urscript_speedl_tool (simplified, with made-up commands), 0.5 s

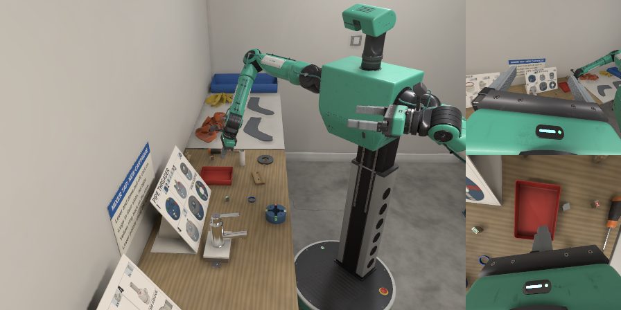R -89 923 1554, -32 95 3, -19 -9 98, 0. L 323 408 876, -88 7 46, 47 7 88, 110. Base. Camera 1899, -2 51 86, 100 4 0

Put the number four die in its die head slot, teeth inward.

right: speedl(in_tool([0.017, 0.053, 0.050, 0.19, -0.18, 0.62]), a=5)
right: rq_move(232)
left: speedl(in_tool([0.000, 0.000, -0.001, 0.00, 0.00, 0.00]), a=5)
left: rq_move(0)
set_base([0.000, 0.000, 0.000])
